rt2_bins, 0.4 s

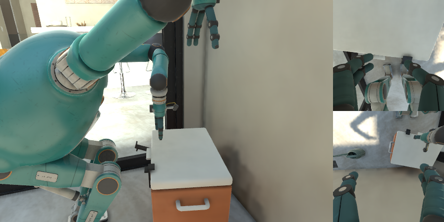R 476 -266 909, 0 0 -100, 0 100 0, 126, tips 0 -75 146, 12 74 147, -12 74 147. L 400 -13 515, 1 9 -100, -20 -97 -9, 65, tips 0 42 146, 12 -40 147, -12 -40 147. Camera 185 -856 940, 26 90 -35, 96 -29 -3

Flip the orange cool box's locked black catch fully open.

0 128 128 128 128 128 128 0 128 128 128 128 128 128 128 128 128 126 108 72 131 128 121 123 128 128 128 128 128 128 128 128 128
